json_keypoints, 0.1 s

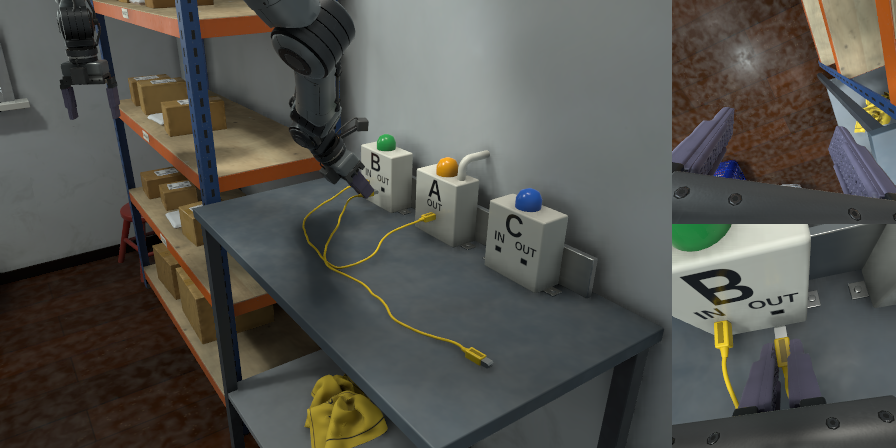R 576 -160 863, 59 -18 -78, -29 -96 -1, 14. L 269 430 1012, 0 0 -100, 65 -76 0, 94. Base. Camera -359 -939 1337, 67 62 -42, 67 -74 -3
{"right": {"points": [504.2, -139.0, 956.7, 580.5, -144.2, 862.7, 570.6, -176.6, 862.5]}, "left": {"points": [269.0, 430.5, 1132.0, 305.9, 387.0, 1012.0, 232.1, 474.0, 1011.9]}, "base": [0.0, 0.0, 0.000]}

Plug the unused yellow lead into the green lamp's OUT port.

{"right": {"points": [506.1, -140.0, 956.7, 580.5, -151.8, 862.7, 574.6, -171.0, 862.6]}, "left": {"points": [268.9, 430.9, 1132.2, 305.8, 387.4, 1012.2, 232.0, 474.3, 1012.2]}, "base": [0.2, 0.0, 0.000]}
